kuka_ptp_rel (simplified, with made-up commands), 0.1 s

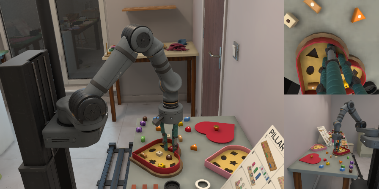R joints 55 -87 39 116 -8 30 -65, 437 52 32, 0 0 -100, 100 0 0, 31. Torso joints 743. Base. Camera 404 -950 696, -7 92 -38, 100 6 -6

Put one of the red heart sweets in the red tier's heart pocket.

GRIP(40.9)
